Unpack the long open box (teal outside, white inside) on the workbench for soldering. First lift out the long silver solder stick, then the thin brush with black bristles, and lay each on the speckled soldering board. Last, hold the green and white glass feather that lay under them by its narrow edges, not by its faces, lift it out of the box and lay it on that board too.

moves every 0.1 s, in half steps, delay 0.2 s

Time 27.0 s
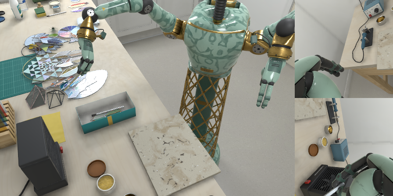C544 R438632417447582477541500409000t507538602i519541604m506538553e496597476 L586632386500600500537500593080t513510603i518411604m503411605e637589445

R564502474
R576502467499500504500
R587504462499500504500
R593506461497500505500
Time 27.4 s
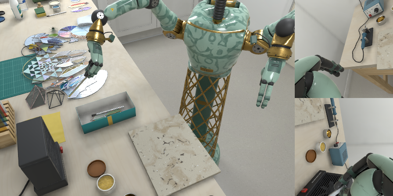C544 R448633412446581476540500409000t504538602i516540603m506538553e501592477 L586632386500600500537500593080t513510603i518411604m503411605e637589445

R593506459497502505500e560492485
R593506459
R593506459499500502500
R587508462497500505500
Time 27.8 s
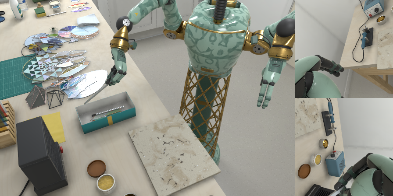C544 R468634402442578476539500408000t503538602i516539603m506538553e516587474 L586632385500600500537500593080t513510603i518411604m503411605e637589445

R578512466497500505500
R565522472e535512481
R541538484498500500500e501508487
R524548496e484504494
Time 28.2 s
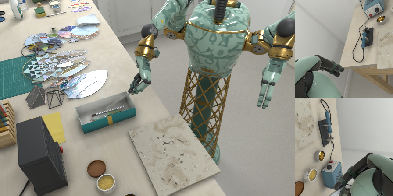C544 R487636393439576475539501408000t503538602i516539603m506538553e531589470 L587632385500600500537500593080t513510603i518411604m503411605e637589445

R518544506
R519534512500498500500
R527524516
R531516517
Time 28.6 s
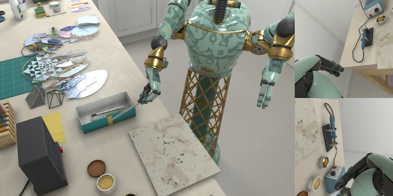C544 R493646392439575475539500408000t503538602i516539603m506538553e530589470 L586632385500600500537500593080t513510603i518411604m503411605e637589445

R533514519501500498500
R536518520502500493500
R543524522505500486500
R550532527507500480500
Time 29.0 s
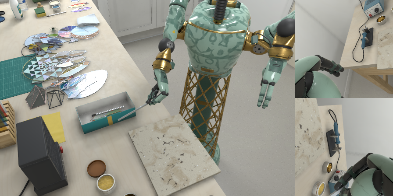C544 R501650395441577475539500408000t503538602i516539603m506538553e530587473 L587632385500600500537500593080t513510603i518411604m503411605e637589445

R559546531510500475500
R563558532514500472500
R561568530513500470500
R554578528513498470500
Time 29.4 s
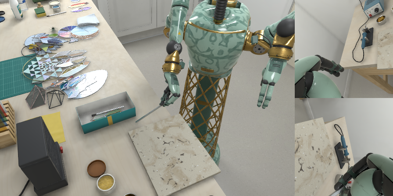C544 R513658400453586480539500408000t503538602i516539603m506538553e530586474 L587632385500600500537500593080t513510603i518411604m503411605e637589445

R541584523513500470500
R529584518511500470500
R518576514510500473500
R511562512509500479500t511503500i500500501
